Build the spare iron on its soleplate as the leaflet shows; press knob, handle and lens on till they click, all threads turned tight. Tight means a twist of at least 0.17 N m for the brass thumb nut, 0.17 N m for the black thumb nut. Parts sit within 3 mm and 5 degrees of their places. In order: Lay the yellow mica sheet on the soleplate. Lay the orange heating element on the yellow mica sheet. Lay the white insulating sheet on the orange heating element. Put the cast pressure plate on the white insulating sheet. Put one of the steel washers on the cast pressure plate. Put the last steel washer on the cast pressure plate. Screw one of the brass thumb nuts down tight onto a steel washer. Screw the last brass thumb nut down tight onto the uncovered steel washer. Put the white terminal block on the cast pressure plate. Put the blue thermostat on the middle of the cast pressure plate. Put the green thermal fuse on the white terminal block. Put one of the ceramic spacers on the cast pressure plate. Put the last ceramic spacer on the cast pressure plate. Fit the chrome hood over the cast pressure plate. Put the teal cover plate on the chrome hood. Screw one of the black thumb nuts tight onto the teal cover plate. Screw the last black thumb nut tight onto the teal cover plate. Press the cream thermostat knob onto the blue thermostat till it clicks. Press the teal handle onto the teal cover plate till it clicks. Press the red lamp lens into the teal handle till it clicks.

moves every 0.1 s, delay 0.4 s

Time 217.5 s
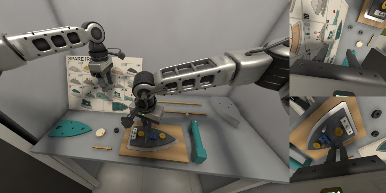C537 R504590311506599512409500542013e570517296 L458563347500600500491500400058e407517296

hold
hold
hold
R501497500
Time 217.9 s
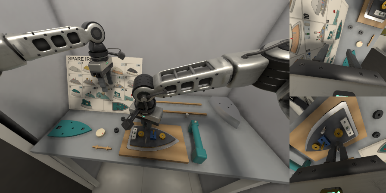C537 R504591311506599513409500542013e570518297 L458563347500600500491500400058e407517296

R501491500
R505483502500499501500
R513474506499497501500
R525475512498496501500
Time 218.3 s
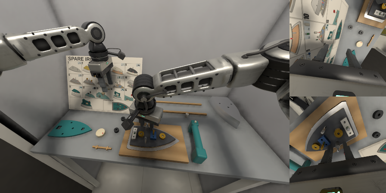C537 R504591311506599512409500542033e570518297 L458563347500600500491500400058e407517296

R536484517497494501500
R543495520497492501500
R546504521497491501500e536506486
R546509521497492500500
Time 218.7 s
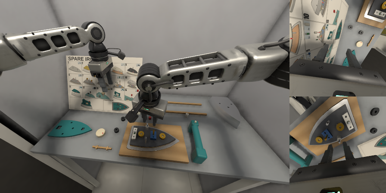C537 R508582313504599512408499540033e574515295 L458563347500600500491500400058e407517296

R545510521497492500500
R545510521497492500500
R544510521497492501500
R539508518497492500500
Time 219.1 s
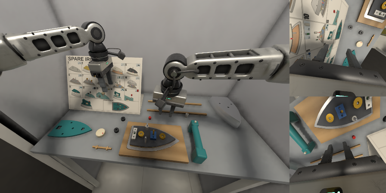C537 R526581322501600508404499529033e589516290 L458563347500600500491500400058e407517296

R532507514498494500500
R525507512499495500500
R521508510499496500500
R516510507499497500500
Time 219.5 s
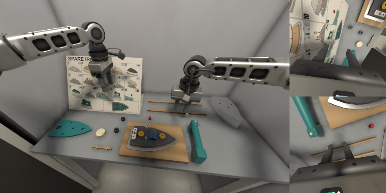C537 R545585331500600503402499518033e600520284 L458563347500600500491500400058e407517296

R509511504
R503509502
hold
R500501500
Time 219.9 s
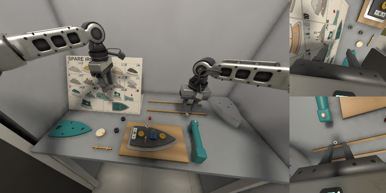C537 R556589335499600500401499511033e604524282 L458563347500600500491500400058e407517296

hold
hold
hold
R500503500
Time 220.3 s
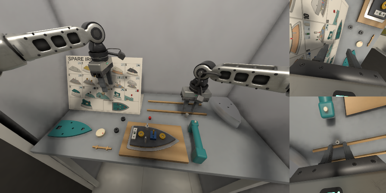C537 R558592336499600500400499510033e604525282 L458563347500600500491500400058e407517296

R500508499
R500513498
R500516498
R501514499e498501502
R500509500e497501503
R500503501500500499500
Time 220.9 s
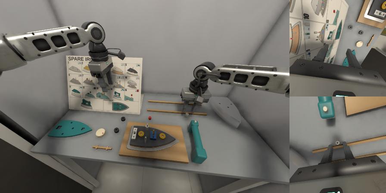C537 R558593336499600500400499510033e604526282 L458563347500600500491500400058e407517296

R500501500
hold
hold
hold
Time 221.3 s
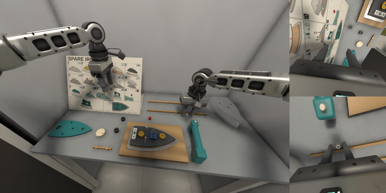C537 R558599335500600500400500510033e604528282 L458563347500600500491500400058e407517296

R500500500500500500477
hold
hold
hold
R500497500
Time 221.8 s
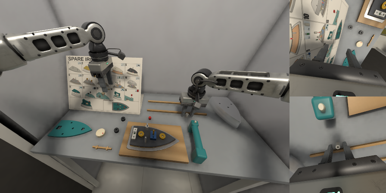C537 R558599335500600500400500510033e604528282 L458563347500600500491500400058e407517296

R500491500
R496484497
R489479492
R481479487
R476483483
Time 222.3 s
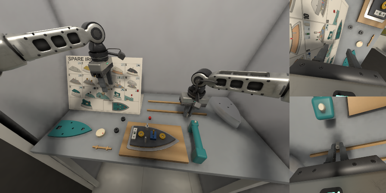C537 R558599335500600500400500510013e604528282 L458563347500600500491500400058e407517296

R470486479
R465485475
R461484472
R459483471e482485509
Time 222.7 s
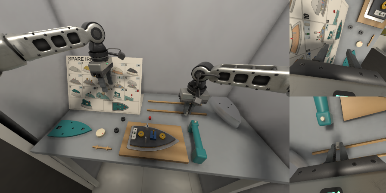C537 R553591332500600500400500510013e604524282 L458563347500600500491500400058e407517296

R459483470e481484509
R459483470e478486510
R459483471499499501500e475487510
R460483471
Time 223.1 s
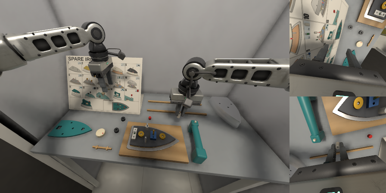C537 R539584322501600500400501510013e600520284 L458563347500600500491500400058e407517296

R463484473
R467487476
R472492481
R477498484
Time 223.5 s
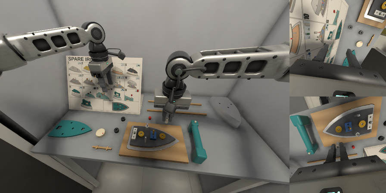C537 R521577309500600500400500509013e590513289 L458563347500600500491500400058e407517296

R484505488
R492510494
R498510499
R500505500
